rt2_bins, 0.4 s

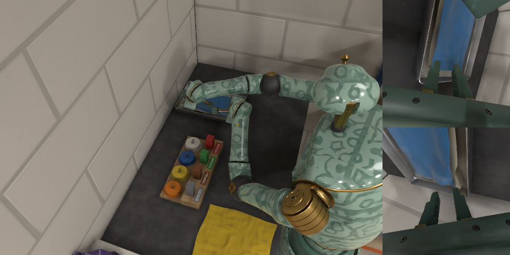R 745 -136 876, 51 -36 -78, -18 84 -51, 25. L 552 -177 871, 47 -51 -72, 17 -75 64, 22. Base. Camera 91 748 1987, 38 -52 -77, -84 -54 -5

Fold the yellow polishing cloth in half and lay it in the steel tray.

0 119 129 148 159 133 129 176 115 129 149 141 132 127 179 128 128 128
